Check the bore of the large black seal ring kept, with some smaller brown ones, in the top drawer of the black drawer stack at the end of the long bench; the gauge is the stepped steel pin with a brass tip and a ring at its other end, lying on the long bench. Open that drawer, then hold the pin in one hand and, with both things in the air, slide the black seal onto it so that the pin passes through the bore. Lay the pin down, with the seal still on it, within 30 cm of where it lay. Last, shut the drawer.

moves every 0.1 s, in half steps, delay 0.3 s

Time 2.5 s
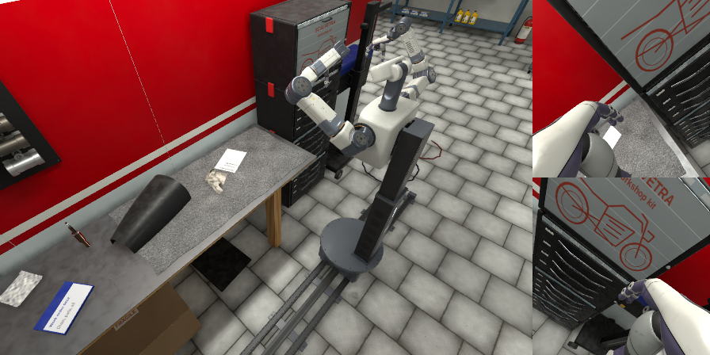C546 R657676676498600504429496570082t515497624i524592626m506597625r490540567l479539560e723692635 L561678606494600498570503428083t515503624i523407625m506404625r490460566l479461560e526646527

R404536538526494510500t500511500i500495500m500489500 L440552527491506531500r500500501
R406536537526496510500t500503500i500496500m500495500 L440552527492506530500r500500501
R407538535524496510500t500502500m500496500 L439552528490508529500l500500501
R410540534523494511500t500499500i500499500m500499500 L439552530491508527500
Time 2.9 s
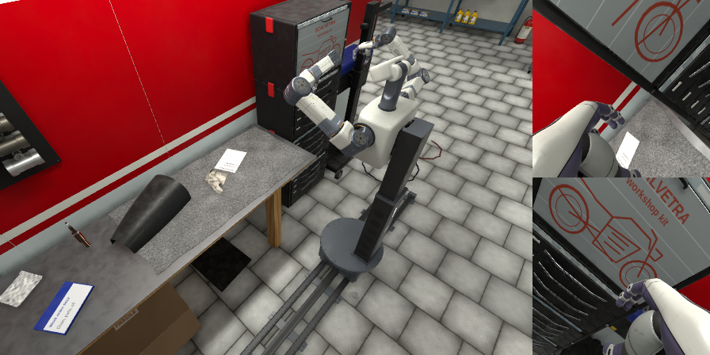C546 R640683684493598518427483566057t515510624i524580625m506584625r490540567l479539560e717697640 L549687611478597493565510425072t515496625i524410625m506408625r490460566l479461559e525648529

R416542530523494513500t501509499i500495499m500495499r500500498l500501499 L439552530491510527500
R429544523523494516500t500501500i500499500m500499500r500500499l500501500 L439552530491510527500
R441546516523496518500t500509499i500496500m500496499r500500499l500500499 L441550529490512526500e491534518
R455546511521496521500t499498500i500502500m500502500r500500501l500500501 L443548530489512523500e489538517
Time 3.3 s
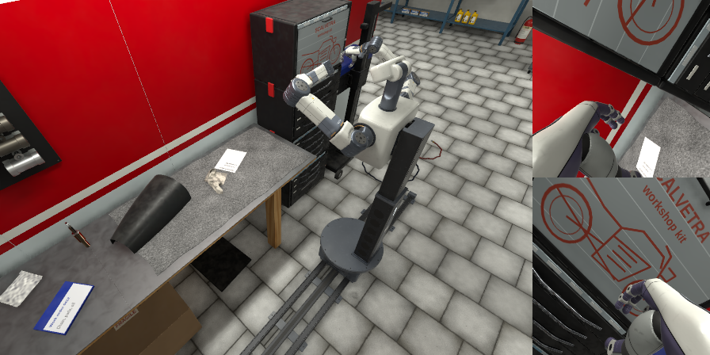C546 R619691692485592535426466558043t515516625i524575625m506575625r490540567l479539560e708705646 L534698617456589488558518421074t515498625i524408625m506409625r490460566l479461560e525652533

R464550505519494525500i500502500 L442548532489514523500
R471554499520494528500 L440548533489516523500
R482556491519494529500 L443548535488518521500
R490556484517492533500 L443546535486518520500
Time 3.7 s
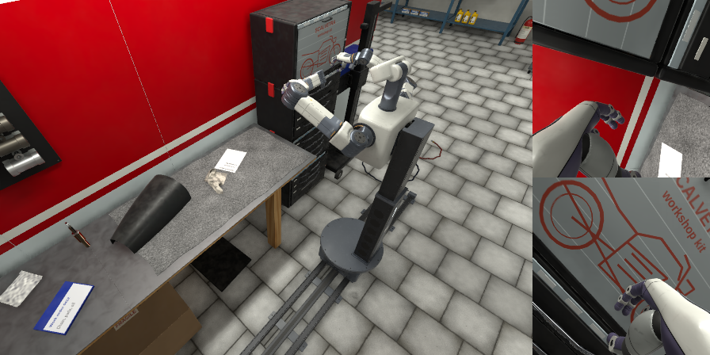C546 R605700696473584548430449550034t515523624i524572625m506572625r490540566l479539559e707711645 L522708623440579486548521415074t515498625i524408625m506409625r490460567l479461560e523658536

R496560480516492535500 L443546535486518520500
R499564479515492534500e508612442 L443546535484520519500
R502564481515492534500 L442548536485520517500
R502564483516492532500 L440546536485520517500
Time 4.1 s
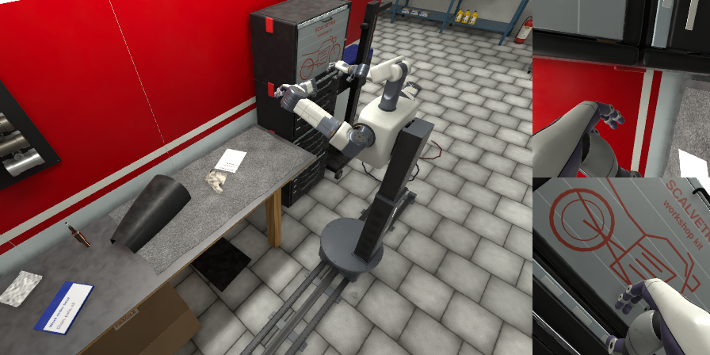C546 R600710695455570556440430539040t515519624i524574625m506575625r490540566l479539560e714717639 L509717630428568486535519408074t515498624i524408625m506409625r490460567l479461560e523664540

R502564483515494534500 L440546536485520517500
R500562482516494535500 L443546535484520519500
R500564482516494535500 L442548536484520519500
R498564481516494535500 L442546536485520517500
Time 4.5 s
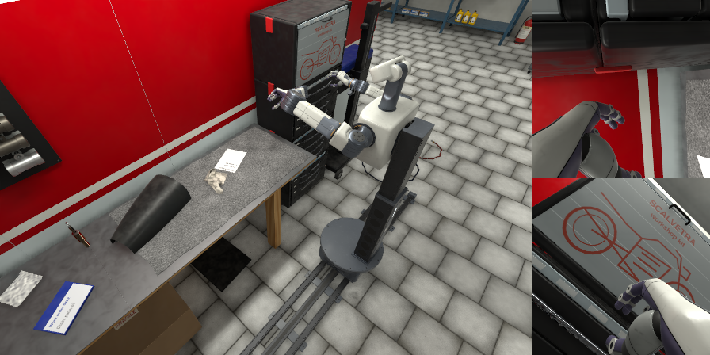C546 R600722691437551559456414527040t515519624i524574625m506575625r490540566l479539560e713742625 L497726637418557490521512403074t515498624i524408625m506409625r490460567l479461560e522670543

R498548486512496526500 L456534527489516513500
R497526492 L478516514
R499504497
R503498499500498500500
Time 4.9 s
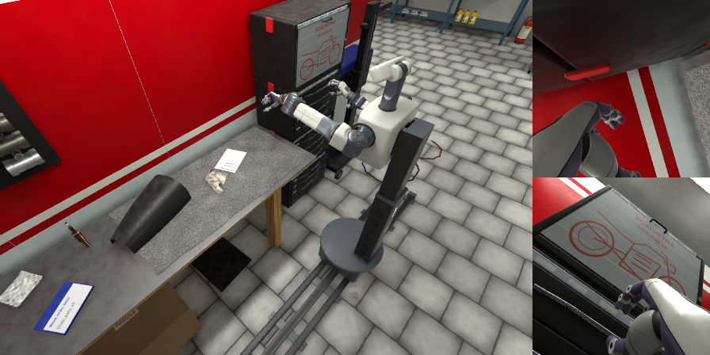C546 R600733688425528560477404516040t515519624i524574625m506575625r490540566l479539560e701766604 L485735644411545495506502400074t515498624i524408625m506409625r490460567l479461560e524678547

R502498501
L500500500
R493502505t500505500i500495500m500496500
R476500522
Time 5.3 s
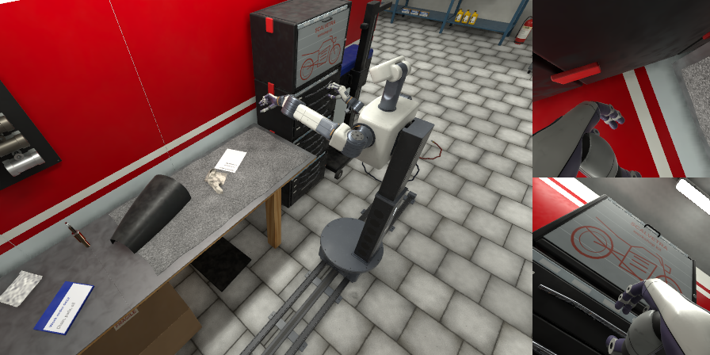C546 R599736687423522560483402513040t515519624i524574625m506575625r490540566l479539560e697769600 L482737646409542498503500400074t515498624i524408625m506409625r490460567l479461560e524680548

R459500538m500496500
R457500543t501504500r500500499l500500499
R461502539t501511498i499495499m500495499r500500497l500500498
R469500532t500504500i500497500m500498500r500500499l500500499
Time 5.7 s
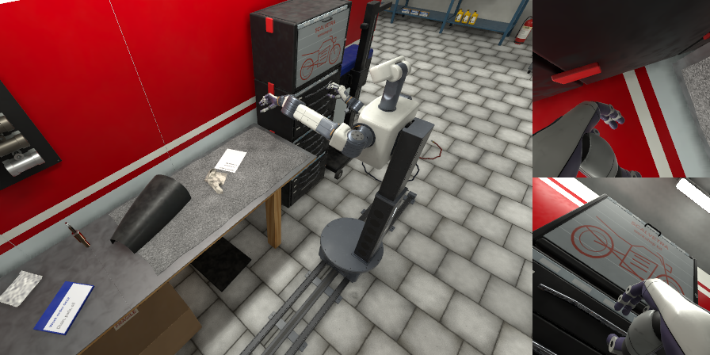C546 R598737688423522560482402513033t515522624i524570625m506572625r490540566l479539560e695769602 L482737646410542498503500400074t515498624i524408625m506409625r490460567l479461560e524680548

R474500525t500497501i500501501m500500501r500500501l501500501
R486500515i501503501
Ri500502500
R500498500
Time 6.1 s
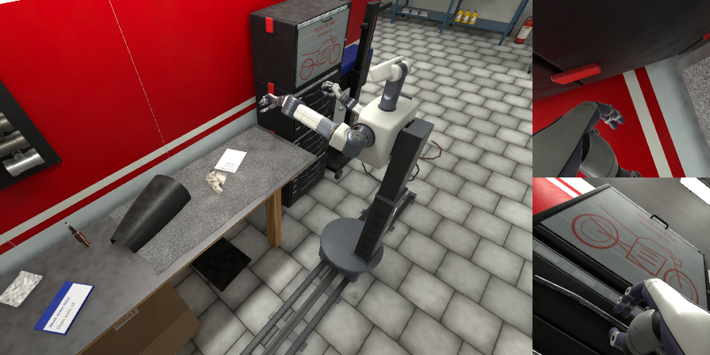C546 R590737696423522560482402513021t515531623i523566625m506567624r490540565l478539558e687768609 L482737646410543498503500400074t515498624i524408625m506409625r490460567l479461560e524680548

Rt500506500i500494500m500494500
Ri500495500
Rt500506500i500494500m500494500
Rt500505500i500494500m500494500
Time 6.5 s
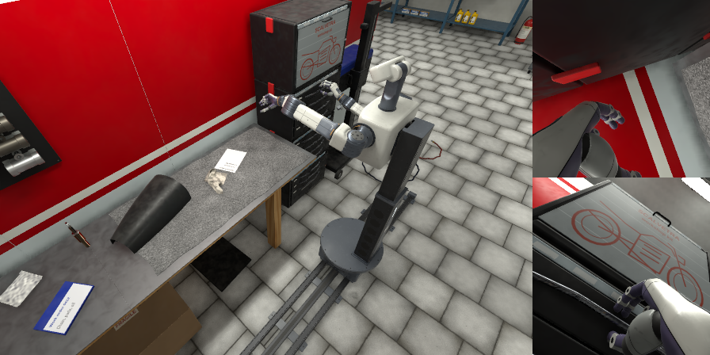C546 R588737698423522560482402513029t515525625i524569625m506569626r490540566l479539560e685768611 L482737646410543498503500400074t515498624i524408625m506409625r490460567l479461560e524680548

Rt500505500i500494500m500494500
Rt500505500i500494500m500494500
Ri500494500m500494500
R500500500t500500499i500494499m500494499
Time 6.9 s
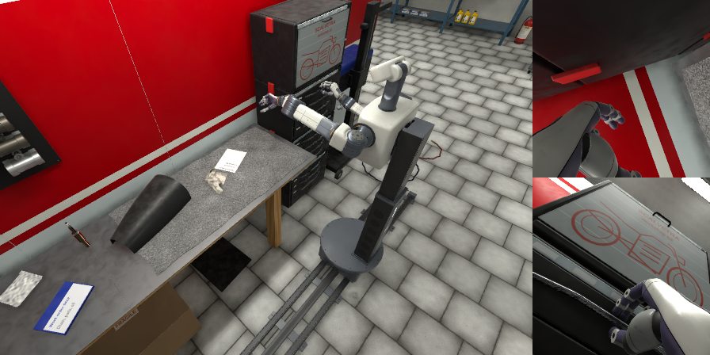C546 R588736698423522560482402513014t515532625i524562626m506561626r490540566l479539560e685768611 L482737646410543498503500400074t515498624i524408625m506409625r490460567l479461560e524680548

Rt500504499i500498499m500499499
Rt501515495i498494497m500496497r500500498l500500498
Rt502524491i497491496m499492495r500500497
Rt503527489i497487495m499489494r500500497l500500497
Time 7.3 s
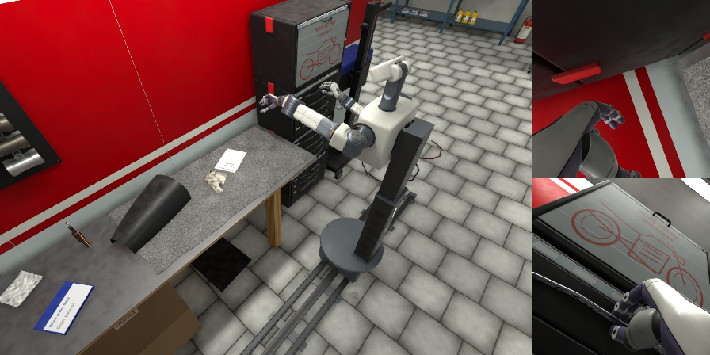C546 R588736698423522560482402513006t515534625i524556626m506555626r490540566l479539560e685768611 L482737646410543498503500400074t515498624i524408625m506409625r490460567l479461560e524680548

Rm499489494r500500497
Rt502523490i498486494r500500497l501500498
Rr500500497l501501498
Rr500500497l501501498
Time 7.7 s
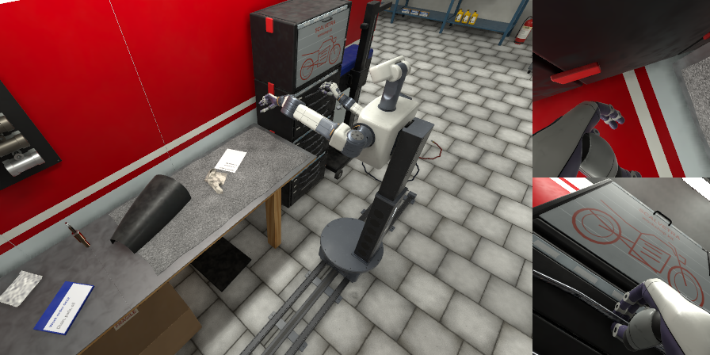C546 R587737699423523560482403514000t516539624i523555625m505553625r490540563l479540557e685768611 L482737646410543497503500400074t515498624i524408625m506409625r490460567l479461560e524680548

Rr500500497l500500498
Rl500500498
R511494487
R523494476r500501498l500501498
R542494456
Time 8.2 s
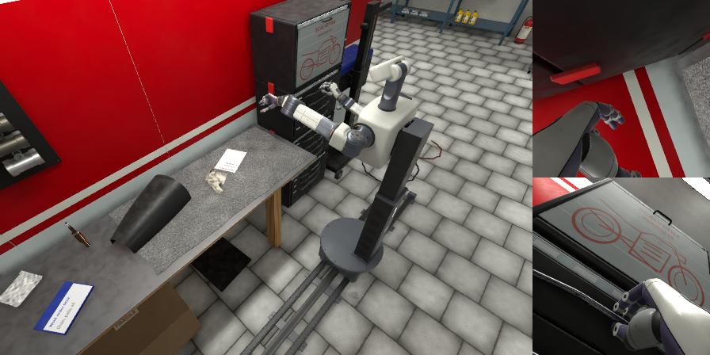C546 R587737699423523560482403514000t516540623i525554625m505552624r490540559l479540554e685768611 L482737646410543498503500400074t515498624i524408625m506409625r490460567l479461560e524680548

R559494438
R571494428t502521491i495487494m500492496r499502499l500501499
R575494423
R575494423
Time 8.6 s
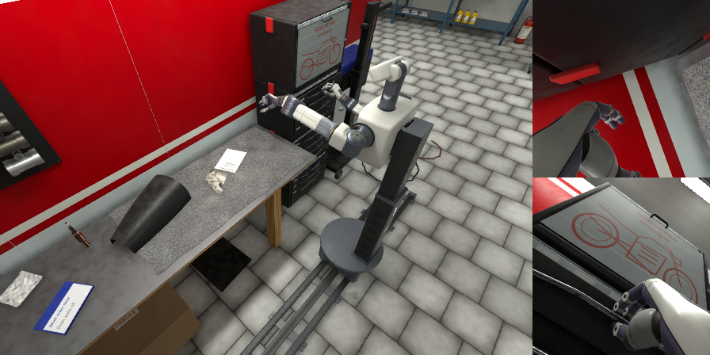C546 R592737694423523560482403514000t516540623i525554625m505551624r490541557l478541552e689769608 L482737646410543498503500400074t515498624i524408625m506409625r490460567l479461560e524680548

R575494423
R577494424
R577494424
R575494423m500495497r500501500
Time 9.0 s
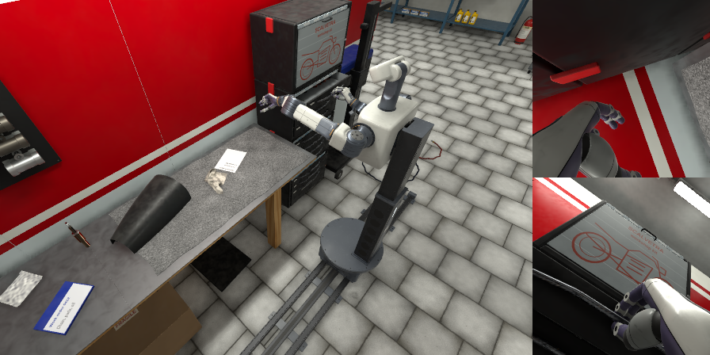C546 R606737680423523560482403514000t515540623i522553624m505550624r490542556l478542551e702769594 L482737646410543498503500400074t515498624i524408625m506409625r490460567l479461560e524680548

R575494423e547468398
R568494433e537468407
R553494446e529470427
R536496462e521476452
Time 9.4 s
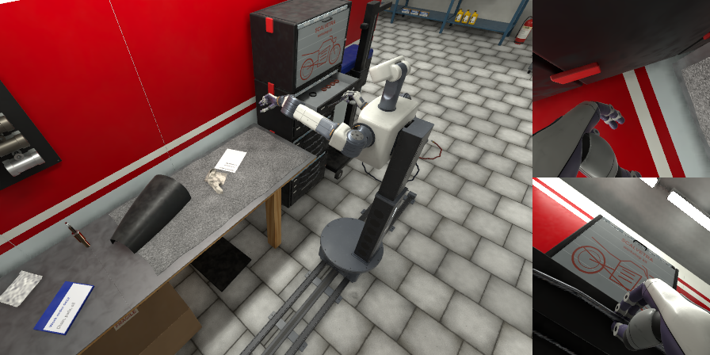C546 R621737665423523560482403514000t515540623i522553624m505550623r490543556l478542551e715765576 L482737646410543498503500400074t515498624i524408625m506409625r490460567l479461560e524680548

R526496475t501522491i499490496e515484469
R514496485e509490482
Re505494494
hold
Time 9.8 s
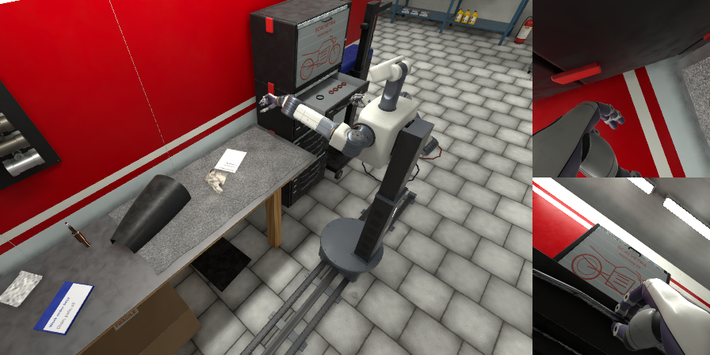C546 R631737655423522560482403513000t515540623i522552624m505549623r490543556l478542551e721759561 L482737646410543498503500400074t515498624i524408625m506409625r490460567l479461560e524680548

R505496494
hold
Rt501516494i498492497m500497499
R506496492t500505498i500498499m500499499
R508496493t500499500i500501500m500501500
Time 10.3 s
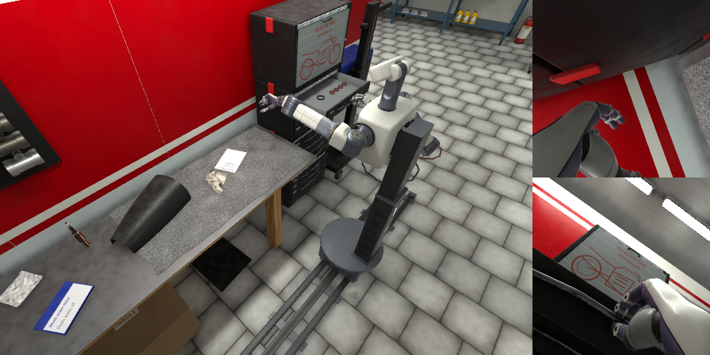C546 R631737655423522560482402514000t515540624i523553625m505550623r490543556l478542551e722758559 L482737646410543497503500400074t515498625i524408625m506409625r490460567l479461560e524680548

R508496493t500497500i500503500m500503500
R508498493t500496500i500505500m500506500
R508502493t500491499i501513500m500515500r500498504l500499501
Rt500491499m501516500r500499504l501498505
Rt500493500m501510501r500498507l500498504
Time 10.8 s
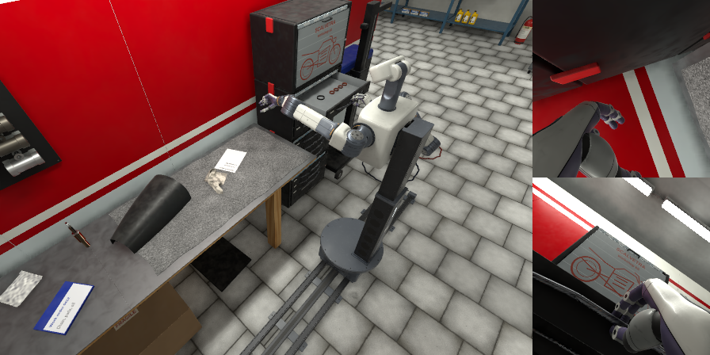C546 R632736654423522560483402513006t515533625i523555625m505553625r490543556l478542551e722758559 L482737646410543498503500400074t515498624i524408625m506409625r490460567l479461560e524680548

Rt500499501m501502501l501499506
Rt500501500r500499505
Rr500500502l501499503
Rt500499500i500501501m500501500r500500502
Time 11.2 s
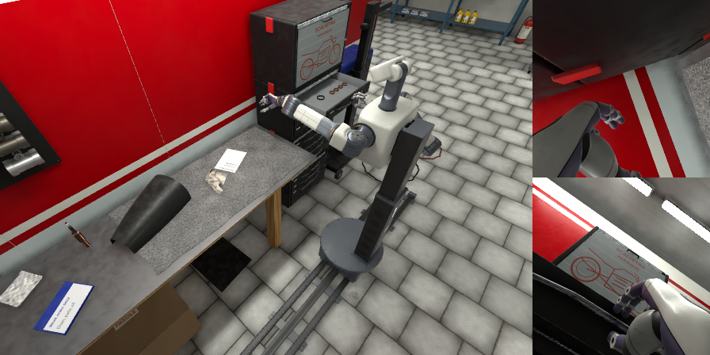C546 R633736653423522560482402513029t515524624i524567625m506569625r490541562l478540555e723757558 L482737646410543498503500400074t515498624i524408625m506409625r490460567l479461560e524680548

R513500486t500487500i500513500m500513500l500500501
R535498466500498500500t500482500i500518500m500518500
R542490458504492497500
R531482473507482495500
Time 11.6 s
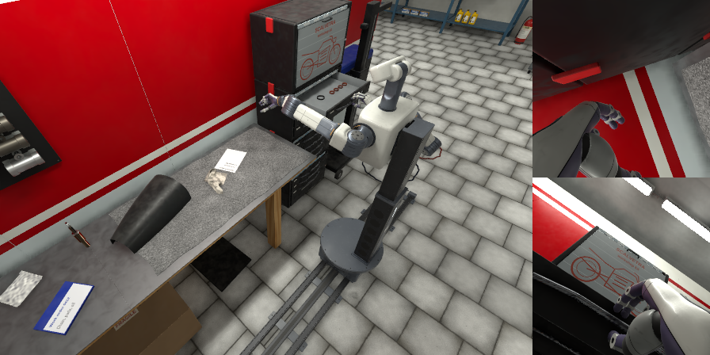C546 R633737653423522560482402513029t515525624i524569626m506569625r490540566l479539559e723757558 L482737646410543498503500400074t515498624i524408625m506409625r490460567l479461560e524680548

R517474493511472492500
R507470508512466490500
R501468512512464490500
R499466511513464491500
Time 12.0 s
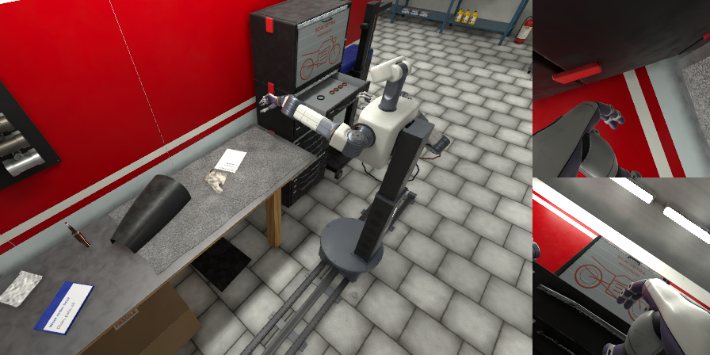C546 R640734646419522554479403509062t515508624i524586625m506586625r490540566l479539560e728749552 L482737645410543498503500400074t515498624i524408625m506409625r490460567l479461560e524680548

R500464509514464489500
R501464507514464489500e522460584
R500464509514464489500e509474578
R499464511513464491500e498484577
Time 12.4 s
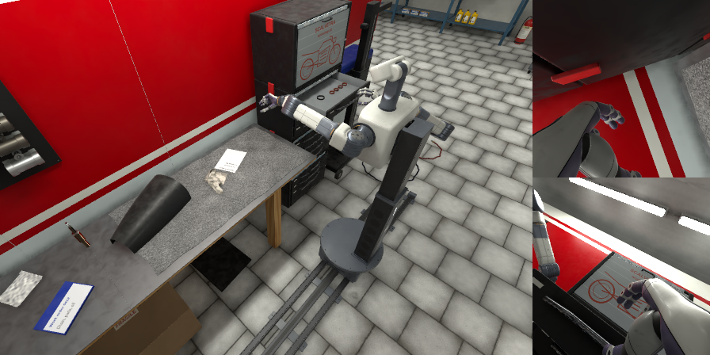C546 R640728648410524535472404494063t515508624i524586625m506586625r490540566l479539560e739739568 L482737646410543498503500400074t515498624i524408625m506409625r490460567l479461560e524680548

R496466513512464488500e494486577
R492468512513466486500e492478581
R483472516512470484500
R474480521512474479500
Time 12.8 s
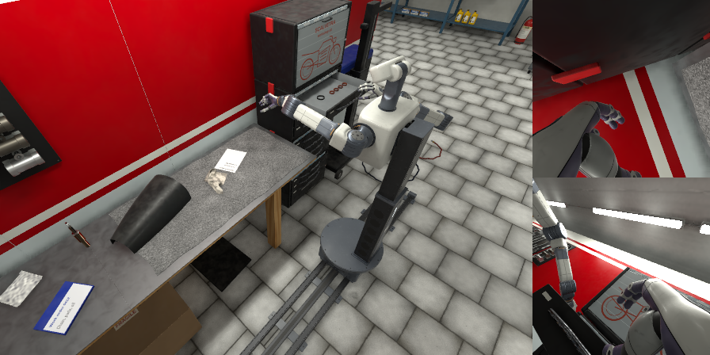C546 R640721649405529514469408477063t515508624i524586625m506586625r490540566l479539560e741733584 L482737646410543498503500400074t515498624i524408625m506409625r490460567l479461560e524680548

R460488527510480474500
R448496533511486468500
R440500536510490465500e472442589
R435502537511492463500e463436591
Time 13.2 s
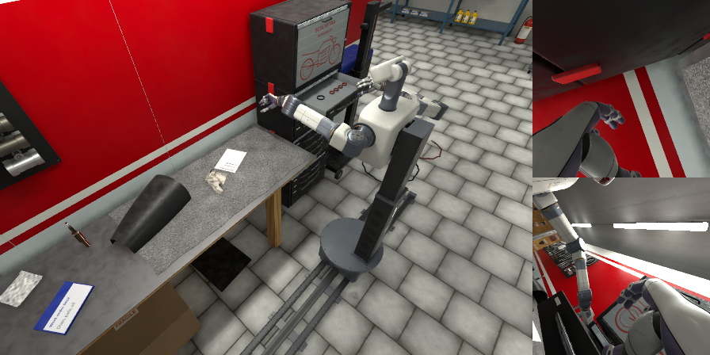C546 R636716652409540498463415462063t515508624i524586625m506586625r490540566l479539560e740726601 L483737646410542498503500400074t515498624i524408625m506409625r490460567l479461560e524680548

R432504538513494464500
R432506538514494462500
R432506538514494462500
R432506538511494463500
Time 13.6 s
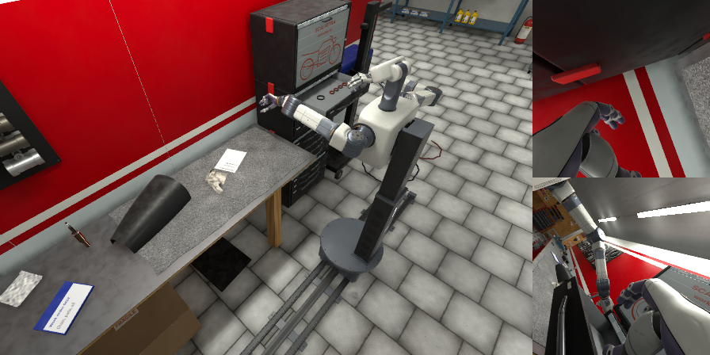C546 R624717659421561495448429453063t515508624i524586625m506586625r490540566l479539560e734714619 L482737646410543497503500400074t515498624i524408625m506409625r490460567l479461560e524680548

R431504537511492463500
R431506537512492461500
R431506537514494462500
R431508537514494462500
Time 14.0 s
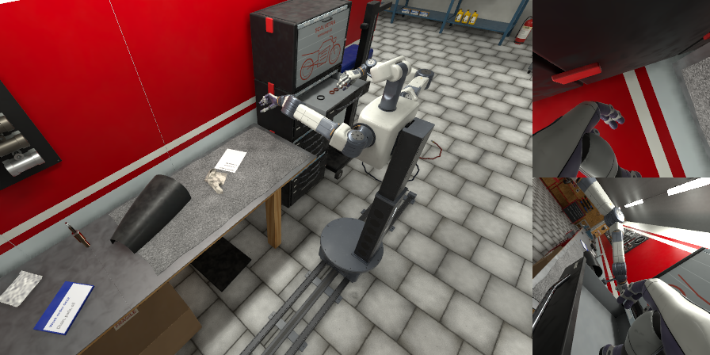C546 R611719666440580498434449445063t515508624i524586625m506586625r490540566l479539560e723695636 L482737646410543498503500400074t515498624i524408625m506409625r490460567l479461560e524680548

R431506537514494462500e384430537
R431506537511492463500
R431508537511492463500
R431508537514492462500
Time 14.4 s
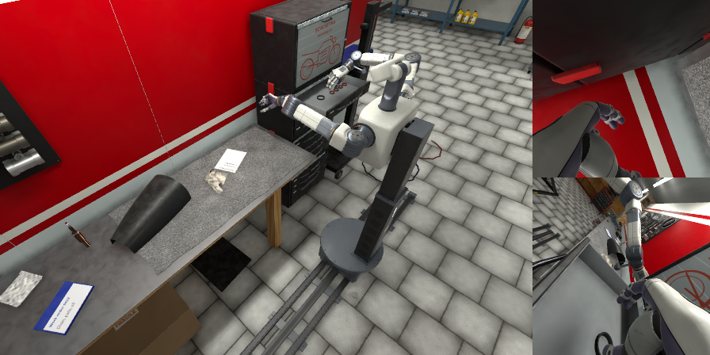C546 R598721674463593503427472437063t515508624i524586625m506586625r490540566l479539560e703676647 L482737646410543497503500400074t515498624i524408625m506409625r490460567l479461560e524680548

R447506527511496472500
hold
R496500503502500496500
hold
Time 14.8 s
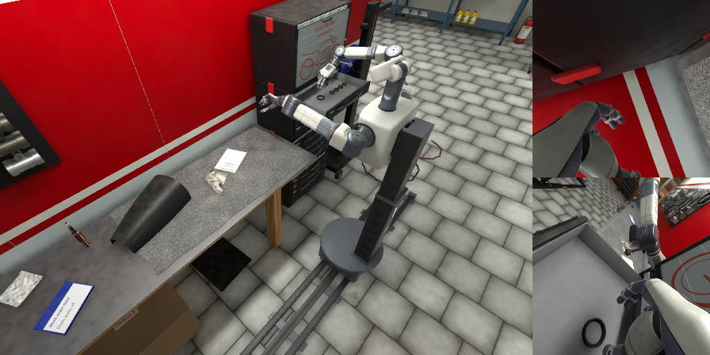C546 R587723681484598508426494433063t515508624i524586625m506586625r490540566l479539560e676665651 L482737646410543497503500400074t515498624i524408625m506409625r490460567l479461560e524680548

hold
hold
hold
R497500501
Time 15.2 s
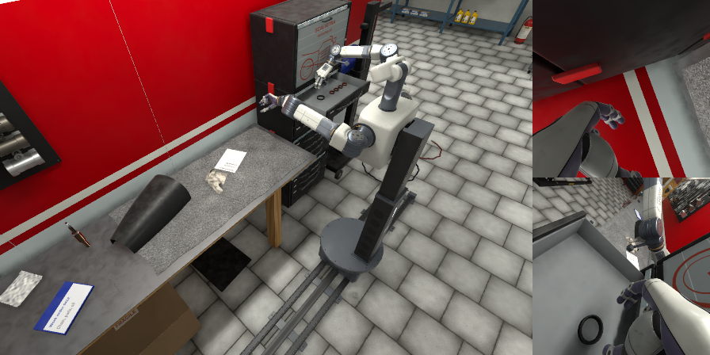C546 R584723682490599511427500432063t515508624i524586625m506586625r490540566l479539560e669663651 L483737646409542498503500400074t515498624i524408625m506409625r490460567l479461560e524680548

R498500499
hold
hold
hold
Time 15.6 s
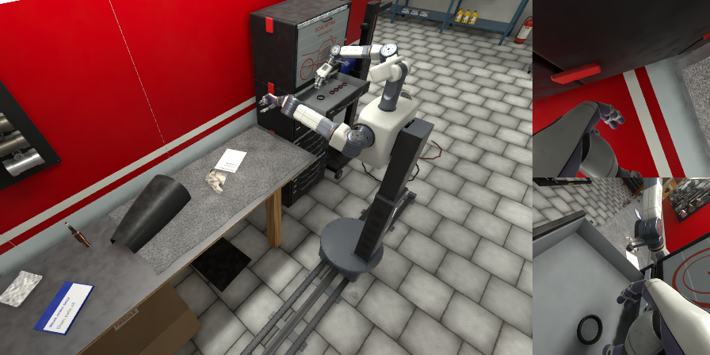C546 R584723682490599511427500432063t515508624i524586625m506586625r490540566l479539560e669663651 L482737646410543498503500400074t515498624i524408625m506409625r490460567l479461560e524680548

R499504502
R504526502
R505550503
R505560503
R502556501
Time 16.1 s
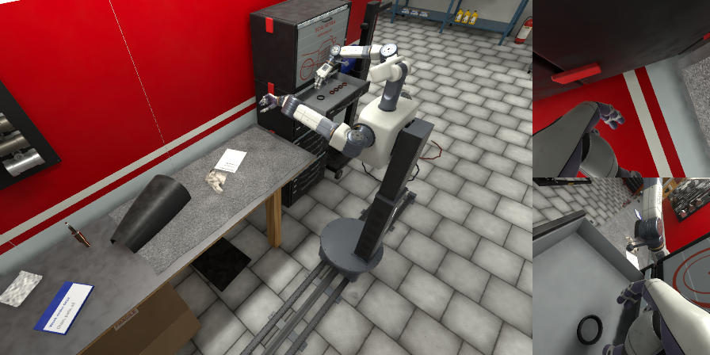C546 R583724682490599511427500432063t515508624i524586625m506586625r490540566l479539560e669663651 L482737646410543498503500400074t515498624i524408625m506409625r490460567l479461560e524680548

R500552500
R501550498
R500542500
R500530500e501520507
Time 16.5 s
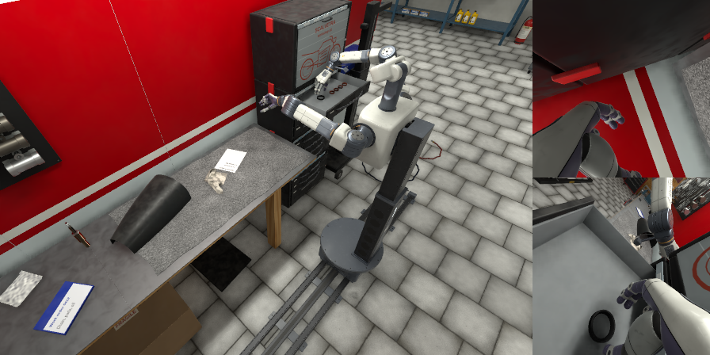C546 R584735683490599511427500432063t515508624i524586625m506586625r490540566l479539560e669667652 L482737646410543498503500400074t515498624i524408625m506409625r490460567l479461560e524680548

R500516500 L500500500
hold
hold
hold
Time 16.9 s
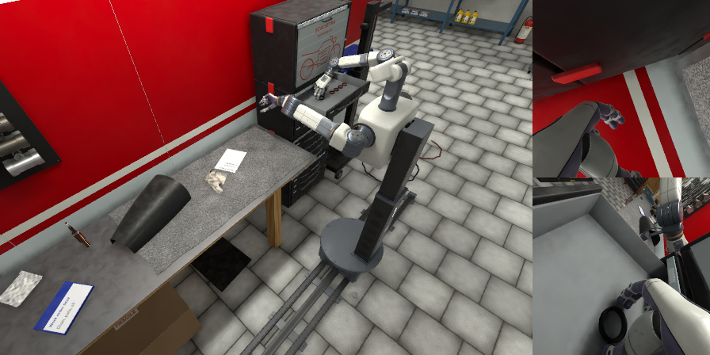C546 R584742683490599511427500432063t515508624i524586625m506586625r490540566l479539560e668671654 L482737646410543498503500400074t515498624i524408625m506409625r490460567l479461560e524680548

Rt500506500i500494500m500495500
hold
Rt500506500m500495500
Rt500505500i500495500m500495500
Ri500495500m500495500
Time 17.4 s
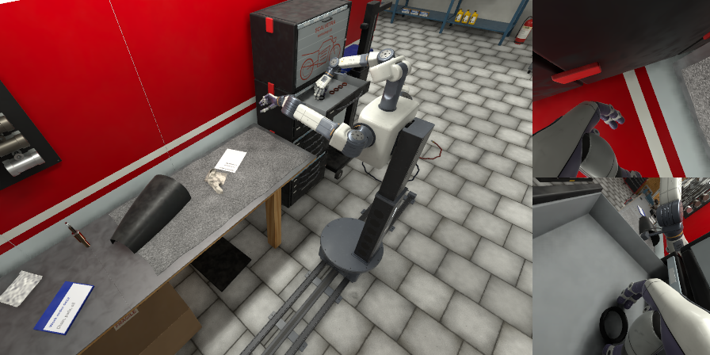C546 R584742683490599510427500432061t515509624i524586625m506585625r490540566l479539560e669672654 L482737646410543498503500400074t515498624i524408625m506409625r490460567l479461560e524680548

Rt500503500i500495500
Rt500499500i500499500m500499500
Rt500502500r500500498l500500499
Rl500500498
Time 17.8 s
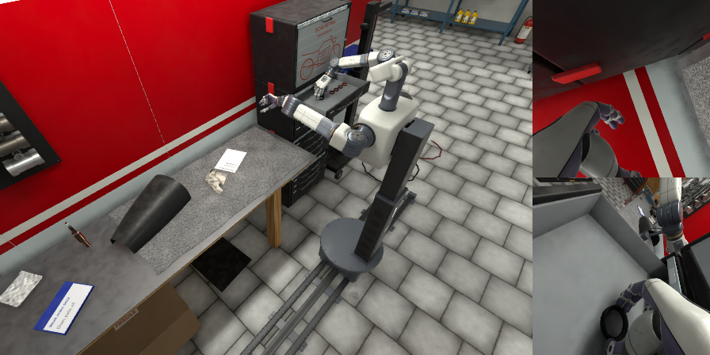C546 R584742682490599510427500432049t515515624i524581625m506578625r490540566l479539560e669672654 L482737646410543498503500400074t515498624i524408625m506409625r490460567l479461560e524680548

Rt500503500i500498500m500498499r500500497
Rl501500498
hold
Rm500499500r500501499
hold
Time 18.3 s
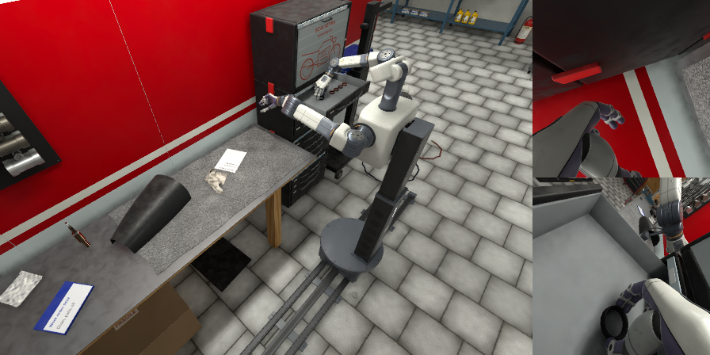C546 R584742682490599510427500432047t515516624i524580625m506577625r490540564l478539558e669672654 L482737646410543498503500400074t515498624i524408625m506409625r490460567l479461560e524680548

Rt500502500m500499500
hold
Rm500498500
Ri500497500
hold
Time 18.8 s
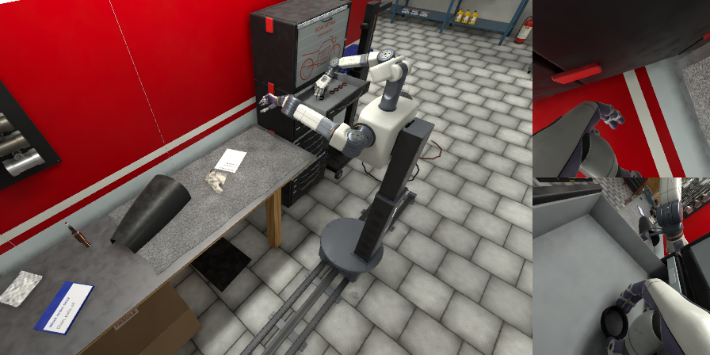C546 R584742682490599510427500432045t515517624i524580625m506576625r490541563l479539557e669672654 L482737646410543498503500400074t515498624i524408625m506409625r490460567l479461560e524680548

hold
Rt500502500
hold
Rm500498500
Ri500497500
hold
Rt500502500
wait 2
R501492503t499501500r500500501
R501478503l500500501
R499458502i500499500
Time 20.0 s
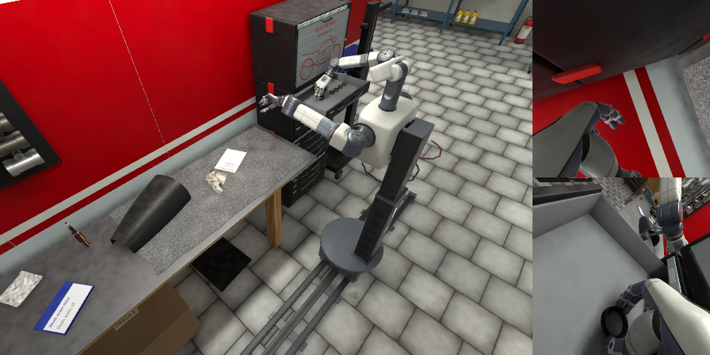C546 R584742682490599510427500432042t515519625i524578625m506575625r490541563l479539557e669672654 L482737646410543498503500400074t515498624i524408625m506409625r490460567l479461560e524680548

R500442500t500501500r500500501
R499430497l500500501
R502424496
R511428492
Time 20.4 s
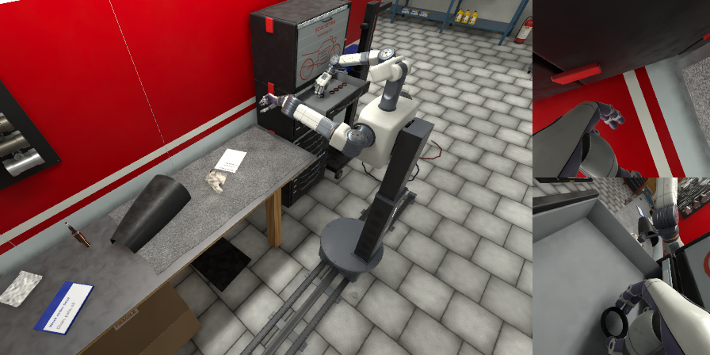C546 R584737683490599511427500432042t514518625i524577625m506574625r490541563l479539557e669670653 L482737646410543498503500400074t515498625i524408625m506409625r490460567l479461560e524680548

R520436485t501501500
R532442475r500500501
R538450472e549484486
R528468480
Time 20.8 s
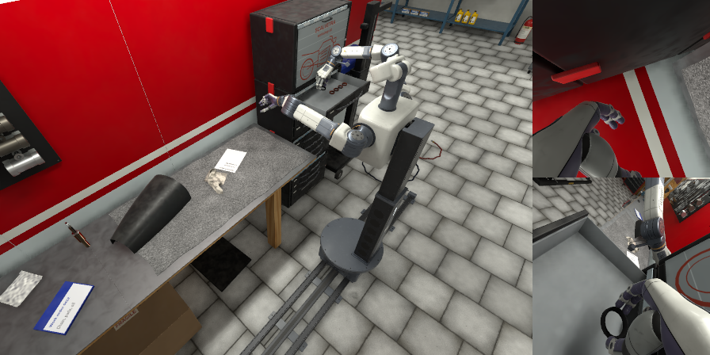C546 R585723682490599511427500432042t514518625i524577625m506574625r490541564l479539558e671663651 L482737646410543498503500400074t515498624i524408625m506409625r490460567l479461560e524680548

R511488492
R500498500
hold
hold
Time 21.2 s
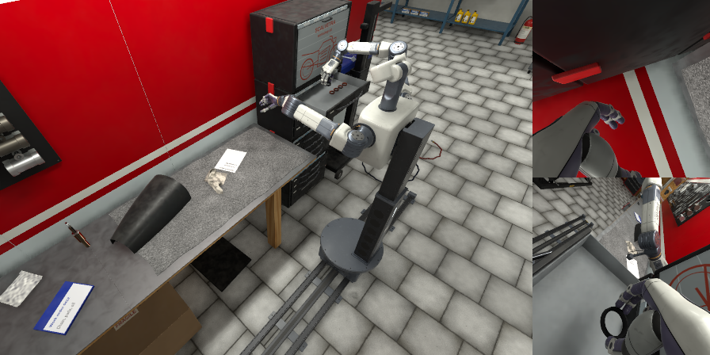C546 R592714677490599511427500432042t515518625i524577625m506574625r490541565l479539558e679660648 L483737646409542498503500400074t515498624i524408625m506409625r490460567l479461560e524680548

hold
hold
R503500499
R503500499
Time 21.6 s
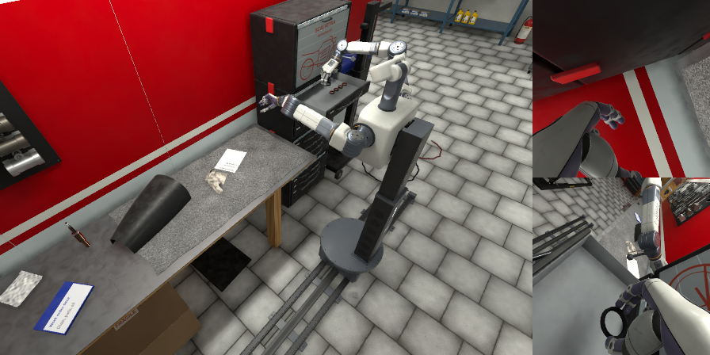C546 R591714677490599511427500432042t515518625i524577625m506574625r490541565l479539558e679659648 L482737646410543498503500400074t515498624i524408625m506409625r490460567l479461560e524680548

hold
hold
hold
B500501500
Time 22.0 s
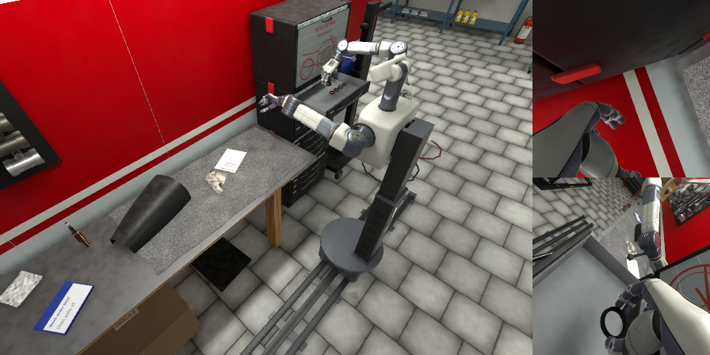C546 R592714677490599511427500432042t515518625i524577625m506574625r490541565l479539558e680659648 L482737646410543498503500400074t515498624i524408625m506409625r490460567l479461560e524680548

B500504500
B500509499
B500513499
B500517498
B500521498
B500525498
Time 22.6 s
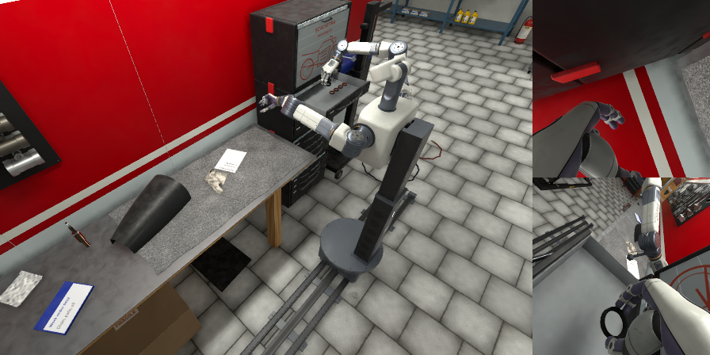C546 R591714677490599511427500432042t515518625i524577625m506574625r490541565l479539558e679659647 L482737646409542498503500400074t515498624i524408625m506409625r490460567l479461560e523680547

B499528498
B499531497
B500535497
B500539497
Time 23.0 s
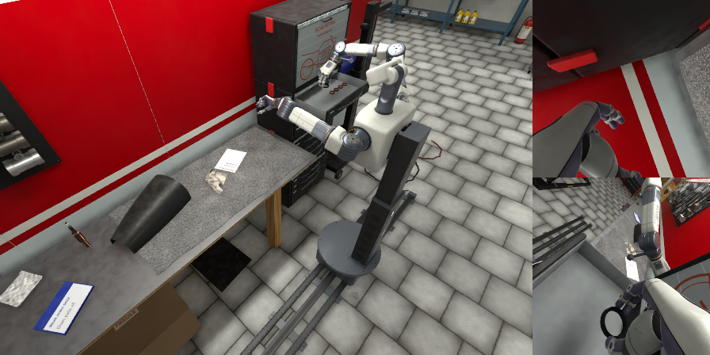C546 R586714670490599511426500432042t515518625i524577625m506574625r490541565l479539558e673659641 L476737640409542498502500400074t515498624i524408625m506409625r490460567l479461560e517680541

B499542496
B499546496
B499549496
B499552495
